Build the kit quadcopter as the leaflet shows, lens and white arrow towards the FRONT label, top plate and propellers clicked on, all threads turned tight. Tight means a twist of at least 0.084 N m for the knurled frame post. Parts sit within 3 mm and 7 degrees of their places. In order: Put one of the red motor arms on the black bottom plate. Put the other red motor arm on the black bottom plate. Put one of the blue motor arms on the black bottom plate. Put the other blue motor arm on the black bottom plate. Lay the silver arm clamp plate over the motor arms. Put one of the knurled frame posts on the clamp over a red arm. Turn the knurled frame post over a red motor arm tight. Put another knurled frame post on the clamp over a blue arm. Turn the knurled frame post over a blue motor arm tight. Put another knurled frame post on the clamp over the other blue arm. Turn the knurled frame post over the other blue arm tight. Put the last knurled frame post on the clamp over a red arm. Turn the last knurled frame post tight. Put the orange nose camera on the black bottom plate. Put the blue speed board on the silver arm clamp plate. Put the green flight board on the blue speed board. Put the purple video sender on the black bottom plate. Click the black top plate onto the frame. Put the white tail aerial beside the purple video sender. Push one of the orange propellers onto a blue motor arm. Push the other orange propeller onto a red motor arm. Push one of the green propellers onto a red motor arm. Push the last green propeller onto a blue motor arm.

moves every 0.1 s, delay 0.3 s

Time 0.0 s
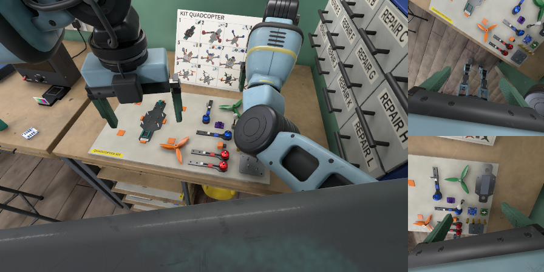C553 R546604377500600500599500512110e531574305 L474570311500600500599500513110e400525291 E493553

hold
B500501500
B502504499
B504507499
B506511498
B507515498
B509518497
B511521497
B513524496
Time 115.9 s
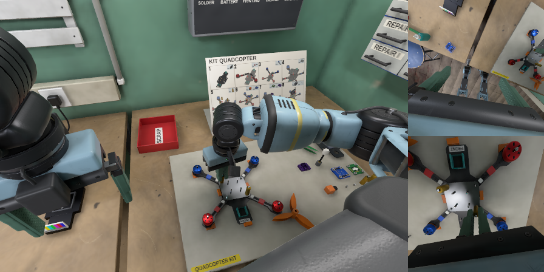C543 R515625336501600500401501484010e591568322 L456571284500600500590500543110e391546255 E475543

R500500500500558500500
R500500500500558500500
R501500500501559500500e500505499
R501500500501559500500
R501500500500558500500
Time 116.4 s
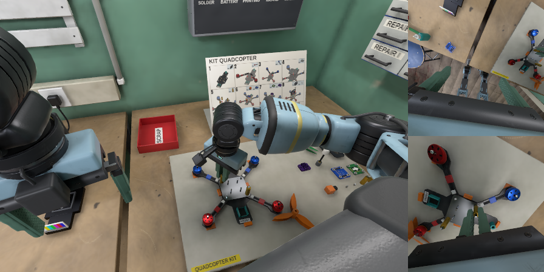C543 R515625336500600500439500579010e590571320 L456571284500600500590500543110e391546255 E475543

R501500500500558500500
R501500500500558500500
R501500500500558500500e499505498
R501500500500558500500
R501500500500558500500
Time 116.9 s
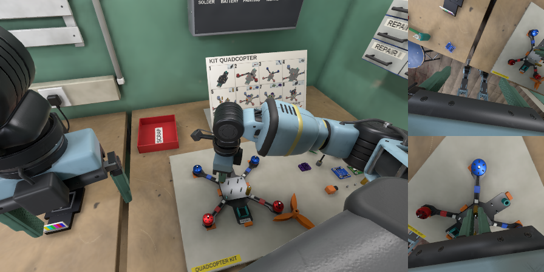C543 R515625336500600500542500591010e590575319 L457571283500600500590500543110e392546255 E475543

R501500500500558500500
R501500500500559500500
R500500500500559500500e499507497
R500500500500558500500
R500500500500558500500
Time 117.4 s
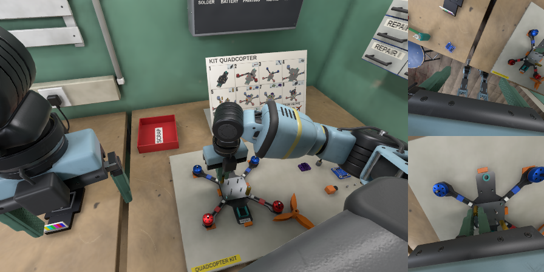C543 R515625336500600500600500506010e589579318 L457571283500600500590500543110e392546255 E475543

R500500500500558500500
R500500500500558500500
R500500500500554500510e498508496
R500500500500534500508
R500500500500513500500
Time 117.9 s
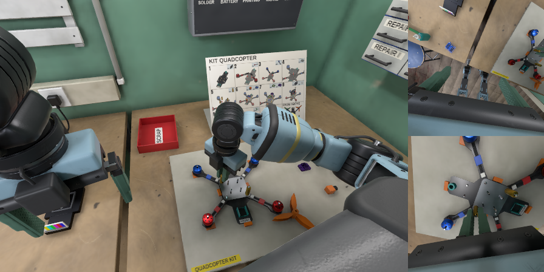C543 R515625336500600500552500415010e588585315 L457571284500600500590500543110e391546255 E475543

hold
R500500500500496500500
R500500500500475500500
R500500500500454500500
R500500500500444500500
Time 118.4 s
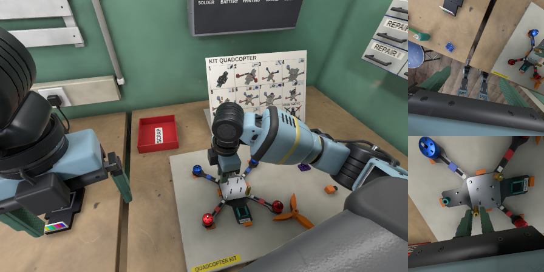C543 R515625336500600500526500403018e588586315 L457571284500600500590500543110e391546255 E475543

R500500500500442500500
R500500500500442500500e504487505
R500500500500442500500
R500499500500442500500
R500500500500442500500
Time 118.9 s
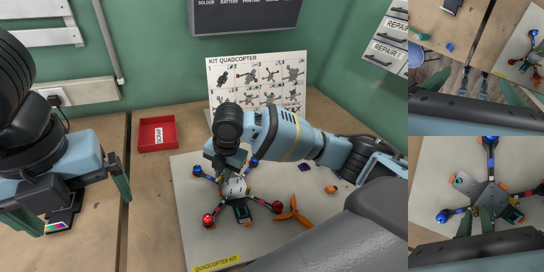C543 R515625336500600500594500467018e589581317 L457571284500600500590500543110e391546255 E475543

R500500500500442500500
R500500500500442500500
R500500500500442500500
R500500500500442500500e501489504
R500500500500441500500
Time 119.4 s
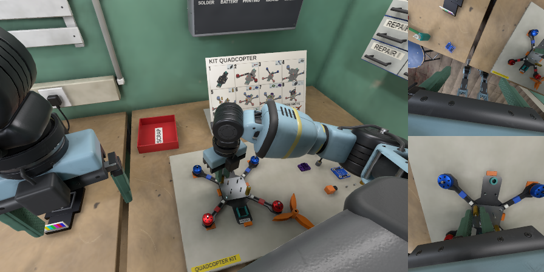C543 R515625336500600500574500567018e590576319 L457571284500600500590500543110e391546255 E475543

R500499500500442500500
R500500500500442500500
R500500500500442499500
R500500500500442499500
R500499500500442500500
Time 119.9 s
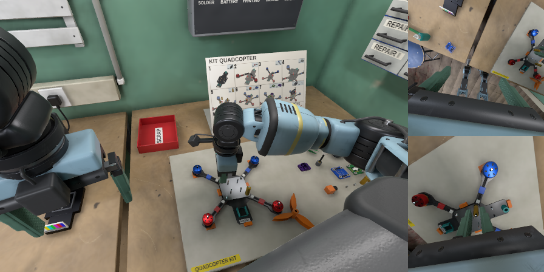C543 R515625336500600500475500597018e591572320 L457571284500600500590500543110e391546255 E475543

R501500500500442500500e502491503
R500500500500442500500
R500500500500442500500
R499499500500441500500
R500500499500441500500
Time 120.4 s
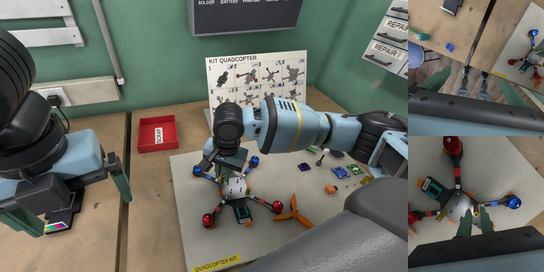C543 R515625336501600500403501524018e591568321 L457571283500600500590500543110e391546255 E475543

R500500500500442500500
R500500500500442500500e500492502
R500500500500446500481
R500500500500466500500
hold
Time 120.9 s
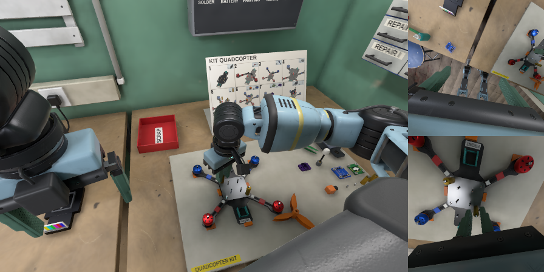C543 R515625336500600500434501425018e591565322 L457571283500600500590500543110e391546255 E475543

R500500500499498500500
hold
hold
R500500500500524500500
R500500500500548500500
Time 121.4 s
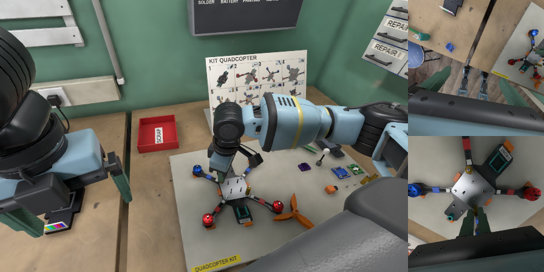C543 R515625336500600500459500409010e591564322 L457571283500600500590500543110e391546255 E475543

R500500500500558500500
R500500500500558500500e500503499
R500500500500558500500
R500500500500558500500
R500500500500558500500
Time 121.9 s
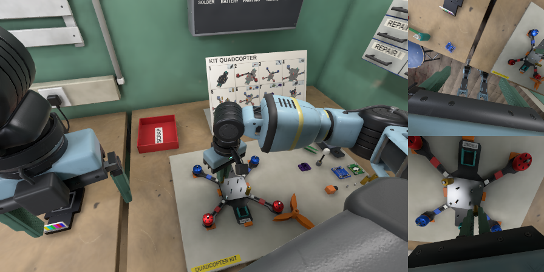C543 R515625336500600500407500463010e591567322 L457571283500600500590500543110e391546255 E475543

R500500500500558500500
R500500500500558500500e500504498
R500500500500559500500
R500500500500559500500
R500500500500558500500
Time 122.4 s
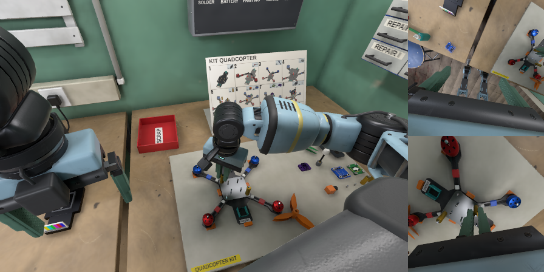C543 R515625336500600500424500565010e591570321 L457571284500600500590500543110e391546255 E475543

R500500500500558500500
R500500500500558500500e500505499
R500500500500558500500
R500500500500558500500
R500500500500558500500
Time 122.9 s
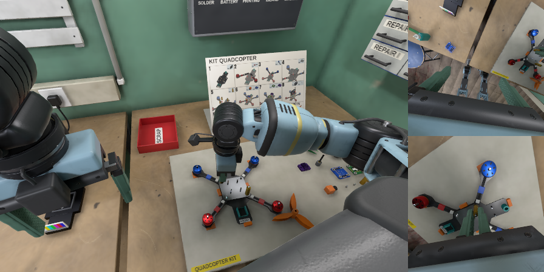C543 R515625336500600500521500598010e590574320 L456571284500600500590500543110e391546255 E475543

R500500500500558500500
R500500500500558500500e499506498
R500501500500558500500
R500501500500558500500
R501500500500559500500
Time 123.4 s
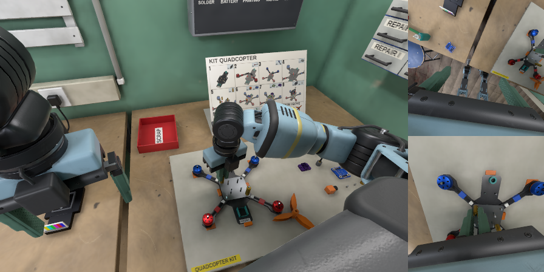C543 R515625336500600500596500527010e590578318 L457571283500600500590500543110e391546255 E475543

R501500500500559500500
R500501500500558500500e498508496
R500501500500558500500
R501500500500554500510
R501500500500534500508
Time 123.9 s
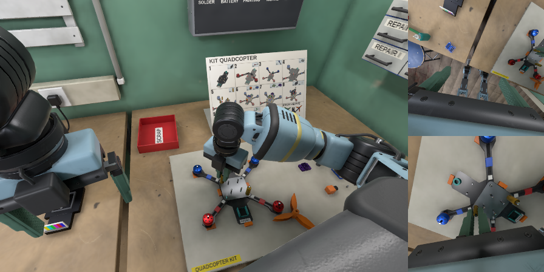C543 R515625336500600500569500428010e589583316 L457571284500600500590500543110e391546255 E475543

R500501500500513500500
hold
R500500500500495500500
R500500500500475500500
R500499500500454500500
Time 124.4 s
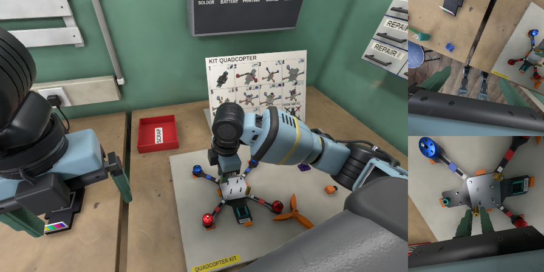C543 R515625336500600500523500403018e587586315 L457571284500600500590500543110e391546255 E475543

R500499500500444500500e503487506
R500500500500442500500
R500500500500442500500
R500500500500442500500
R500500500500442500500
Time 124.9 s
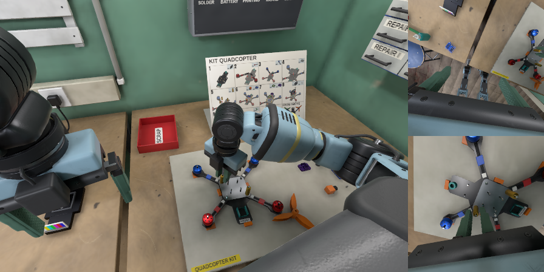C543 R515625336501600500585500448018e589581317 L457571284500600500590500543110e391546255 E475543

R500500500500442500500e502489505
R500500500500442500500
R500500500500442500500
R500499500500442500500
R500500500500442499500
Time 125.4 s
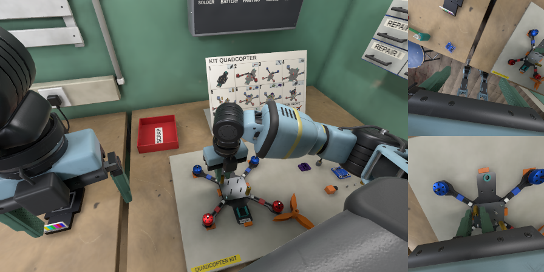C543 R515625336500600500586500550018e590576319 L457571283500600500590500543110e391546255 E475543

R500500500500442499500
R500500500499442500500e500490503
R500500500499442500500
R500500500500442500500
R500500499500442500500
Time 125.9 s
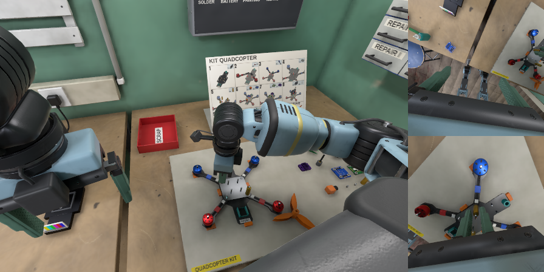C543 R515625336501600500496500600018e590572320 L457571283500600500590500543110e391546255 E475543

R500499500500442500500
R500500500500441500500
R500500501500441500500e501491502
R500500500500442500500
R500500500500442500500
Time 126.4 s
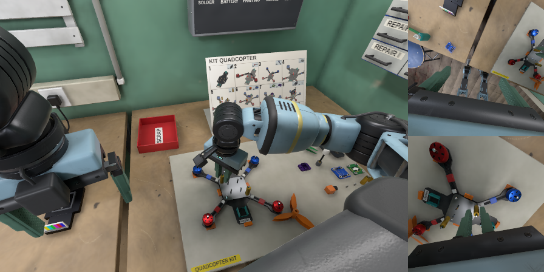C543 R515625336501600500410501544018e591569321 L457571284500600500590500543110e391546255 E475543

R500501500500442500500
R500499500500442500500
R500499500500442500500
R500500500500446500481e500492502
R500500500499466500500
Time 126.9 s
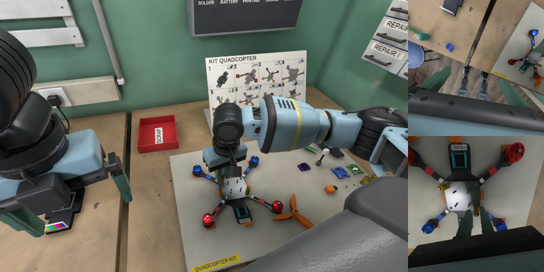C543 R515625336501600500419501441018e591566322 L456571284500600500590500543110e391546255 E475543

R500500500500487500500
R500500500500498500500
hold
hold
R500500500500524500500
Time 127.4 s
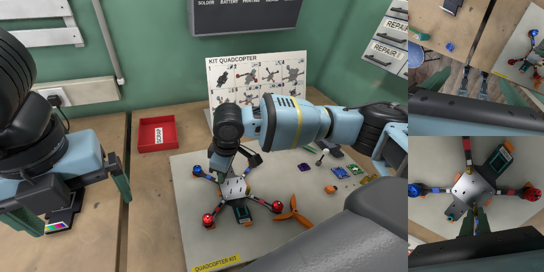C543 R515625336501600500460500409010e591564322 L456571284500600500590500543110e391546255 E475543

R500500500500548500500
R500500500500557500500
R500500501500558500500
R500500501500558500500e500504499
R500500501500558500500
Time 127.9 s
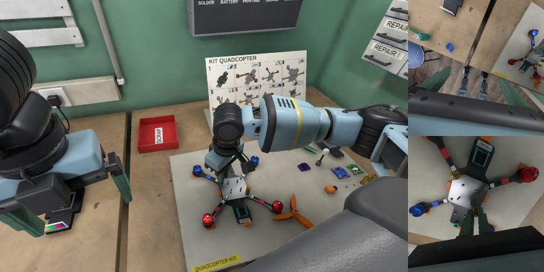C543 R515625336501600500417501444010e591566322 L456571284500600500590500543110e391546255 E475543

R500500501500558500500
R500500501501558500500
R500500501501558500500e500504499
R501500501500558500500
R501500501500558500500
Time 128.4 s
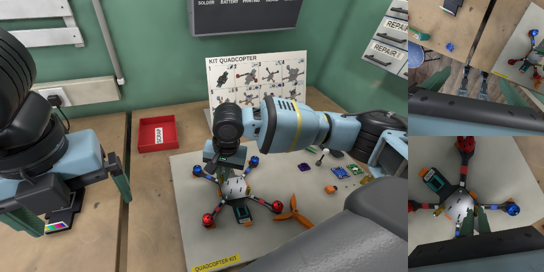C543 R515625336500600500411501546010e590570321 L457571284500600500590500543110e391546255 E475543

R501500501500558500500
R501500501500558500500
R501500501500559500500e500505498
R501500500500559500500
R501500500500558500500
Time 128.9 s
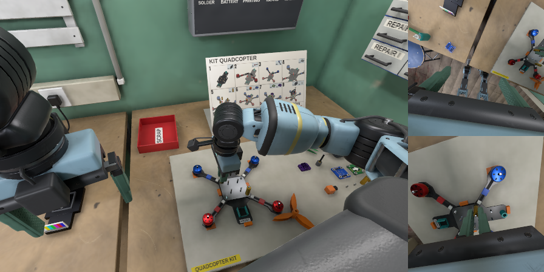C543 R515625336500600500499500600010e590573320 L457571284500600500590500543110e391546255 E475543

R501500500500558500500
R501500500500558500500
R500500501500558500500e499506498
R500500501500554500500
R500500501500535500500
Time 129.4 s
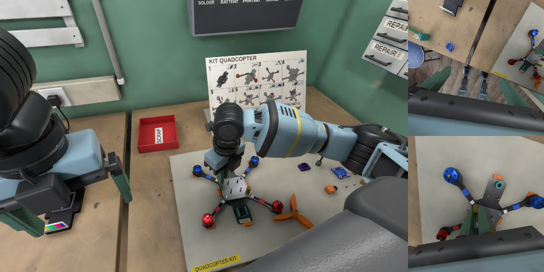C543 R515625336500600500588500548010e590577318 L457571284500600500590500543110e391546255 E475543

hold
R500500500500503500500
hold
hold
R500500500500500500510
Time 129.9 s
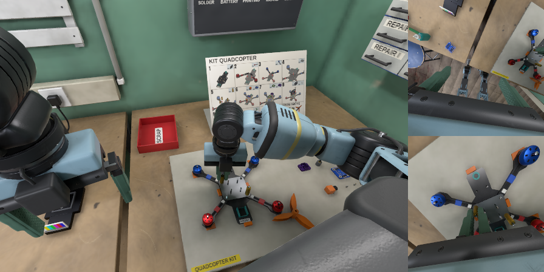C543 R515625337500600500600500498011e589579318 L457571284500600500590500543110e391546255 E475543

hold
hold
hold
R500498500
R500491500
R500483499500498500500
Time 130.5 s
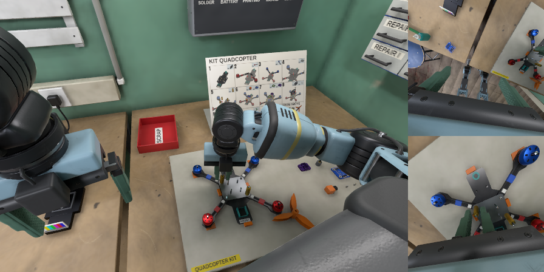C543 R515625337500600500600500498020e589579318 L457571284500600500590500543110e391546255 E475543

R497481493500485500500
R495483485500471500519
R492489479500462500500
R491494477500459500500
R490498475500458500500e493496504
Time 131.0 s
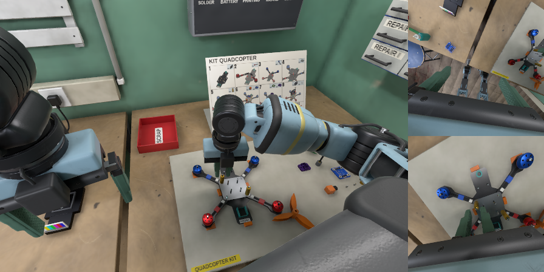C543 R514618333500600500598500520021e589576319 L457571284500600500590500543110e391546255 E475543

R490499474500458500500
R490500474499458500500
R490501475499458500500
R490502475500458500500
R490504475500458500500
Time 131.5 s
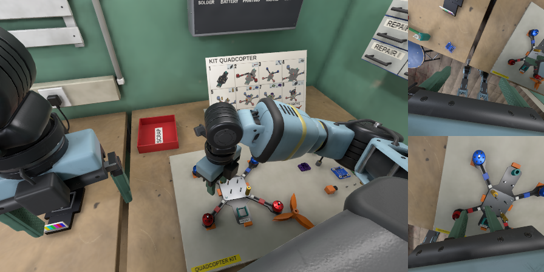C543 R509616320500600500556500583039e585575321 L457571284500600500590500543110e391546255 E475543

R491508477500459500500
R492510480500462500500
R495511487500471500500
R498509494500481500500
R500506498499491500500e500498501
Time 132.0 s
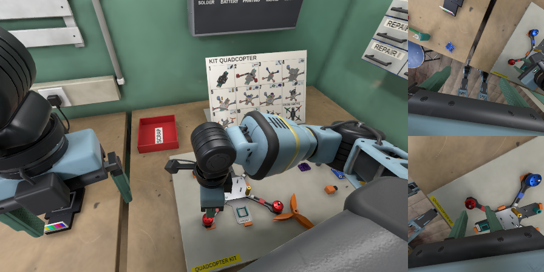C543 R504619308500600500483500599039e579576322 L457571284500600500590500543110e391546255 E475543

hold
R500500501500500500500
hold
R500501500
R500505500
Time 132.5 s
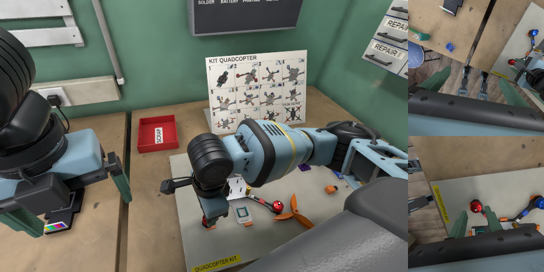C543 R503622306500600500465500594039e578576322 L457571283500600500590500543110e391546255 E475543

R501509500
R501512500
R500512500
R499511500
R500510500
hold
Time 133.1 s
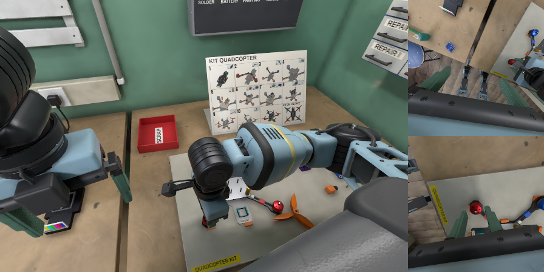C543 R504626306500600500466500594039e579578321 L457571283500600500590500543110e391546255 E475543

R500502500
hold
R500500500501500500460
hold
hold
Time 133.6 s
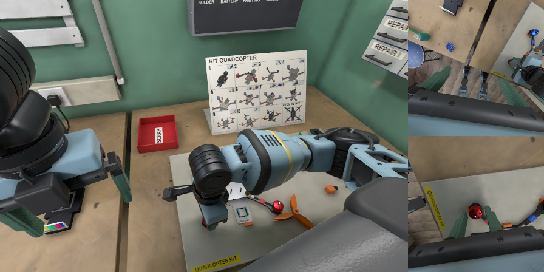C543 R504629306500600500466500594039e579579321 L457571283500600500590500543110e391546255 E475543

R500500500
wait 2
R503500497500496500500
R507500495500492500500
R507500495500492500500
R505500496500494500500
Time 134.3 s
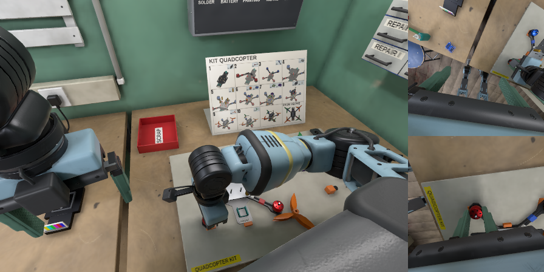C543 R504629306500600500465500594027e579579321 L457571283500600500590500543110e391546255 E475543

R504500497500494500500
R503500498500495500500
hold
R501500499500498500500
hold
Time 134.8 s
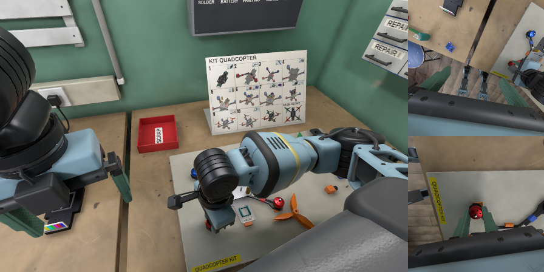C543 R507629304500600500454500589027e582579320 L457571283500600500590500543110e391546255 E475543

hold
R500500500500499500513
hold
R500500500
hold
R500495500
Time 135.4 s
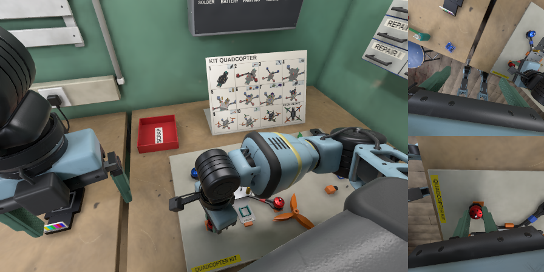C543 R507629303500600500453500588039e582579320 L457571283500600500590500543110e391546255 E475543

R500486500
R509479503
R525475507
R539479511500499500484
R547486513
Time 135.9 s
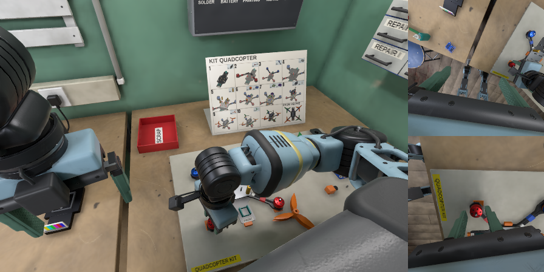C543 R507625303500600500452500588040e583576321 L457571283500600500590500543110e391546255 E475543

R550492514499499500500
R550496514
R550498514
R551499514
R551500514500499500500
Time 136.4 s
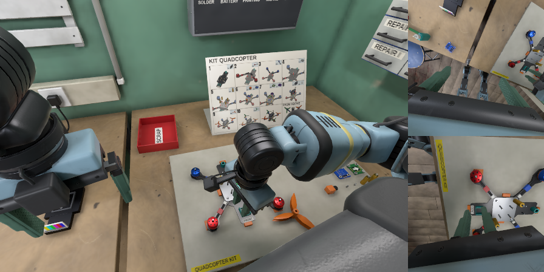C543 R530617310500600500451500587024e610565312 L457571283500600500590500543110e391546255 E475543

R551500514
R551500514
R551500515
R551500515500499499500
R551499514
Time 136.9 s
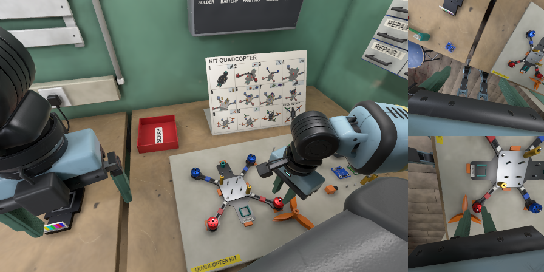C543 R557617317499600500450500587024e632550292 L457571283500600500590500543110e391546255 E475543

R550500514e514481469
R550500514
R551500515500499500500
R551501514
R551501514
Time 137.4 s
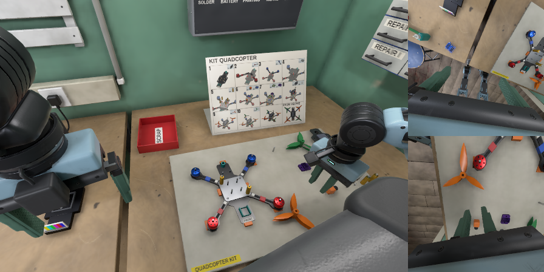C543 R585617325500600499450500586024e640539275 L457571283500600500590500543110e391546255 E475543

R551501514
R550503514500499499500e502498492
R548505513e502502495
R540506511
R528508508
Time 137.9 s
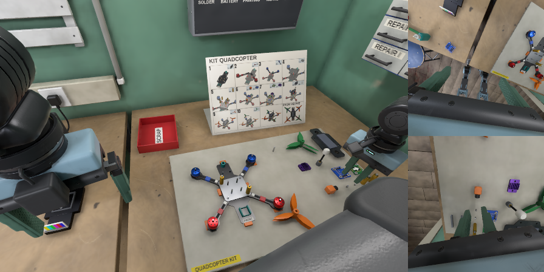C543 R612617332500600499449500586024e642534267 L457571283500600500590500543110e391546255 E475543

R515508504
hold
hold
R500500500
hold
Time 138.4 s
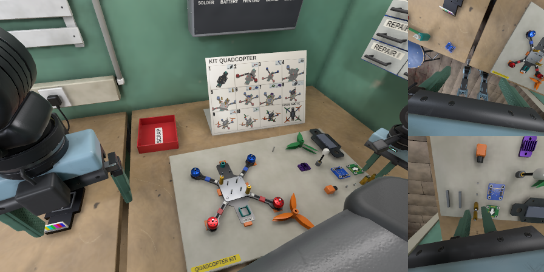C543 R628621337500600499448501585024e642535268 L457571284500600500590500543110e391546255 E475543

R500504500
R500509500500499500500
R500512500
R500512500
R500511500
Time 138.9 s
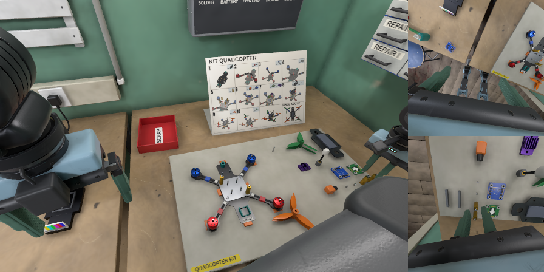C543 R628623337500600499448501585024e642536269 L457571284500600500590500543110e391546255 E475543

R500510500
R500507500
hold
hold
R500500500501500501476
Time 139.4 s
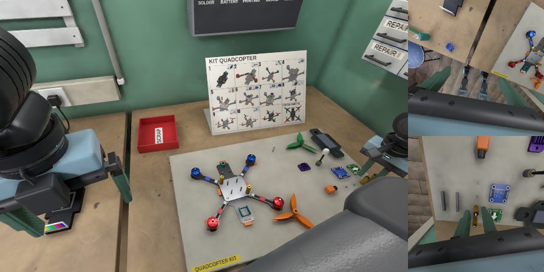C543 R628628337500600499447501585024e641537271 L457571284500600500590500543110e391546255 E475543

hold
R500500500500500500500
hold
hold
hold
